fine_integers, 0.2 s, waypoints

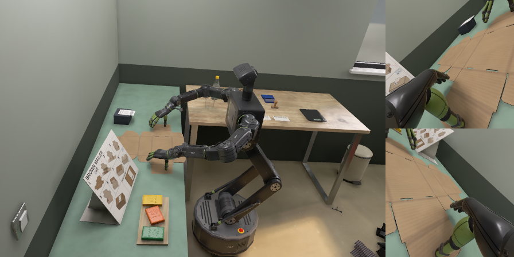R 561 -231 29, 23 14 -96, 79 56 27, 96, tips 14 -14 122, 21 106 124, 4 106 125, -13 107 122, -28 104 102. L 557 219 29, 22 -15 -96, -79 55 -27, 96, tips 16 13 122, 21 -106 124, 4 -106 125, -13 -107 122, -28 -104 102. Base. Camera 570 1674 1130, -12 -86 -50, -99 8 9
56146,-23101,2883,13731,26455,3480,9600,1394,-1442,12197,2110,10568,12423,398,10635,12531,-1252,10672,12161,-2812,10439,10221,55713,21917,2893,-13898,26565,-3619,9600,1609,1300,12233,2109,-10567,12423,398,-10621,12529,-1253,-10686,12156,-2813,-10438,10221,0,0,0

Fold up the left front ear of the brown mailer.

56072,-22937,2942,13758,26407,3718,9600,1973,-889,12384,2112,10562,12425,393,10631,12533,-1256,10666,12164,-2815,10434,10224,55849,22213,3166,-13828,26492,-3701,9600,1216,1074,12216,2112,-10563,12425,398,-10616,12531,-1257,-10692,12153,-2815,-10435,10223,-1,-5,-2
